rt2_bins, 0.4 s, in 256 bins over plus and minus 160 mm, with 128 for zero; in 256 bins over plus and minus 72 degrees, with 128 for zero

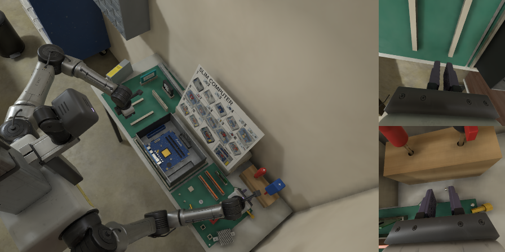R 623 -449 33, 73 -5 -68, -7 -100 0, 30. L 440 230 84, 0 0 -100, -7 -100 0, 12. Base. Camera 192 -389 1254, 34 28 -90, 75 -66 8

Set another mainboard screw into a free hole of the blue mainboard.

0 141 120 121 127 122 127 211 128 128 128 128 128 128 223 128 128 128
